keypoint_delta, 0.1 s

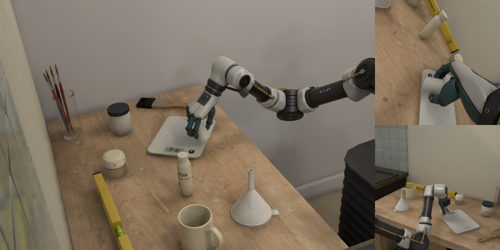R -26 840 1329, -16 97 16, -70 0 -71, 46, tips 15 15 124, 24 75 126, 6 77 125, -10 40 64, -21 39 58. Camera 920, -4 52 85, 100 8 0

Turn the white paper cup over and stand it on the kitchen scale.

R500504507474488524477488533t500503500i500499500m500499500r500500500l500500501
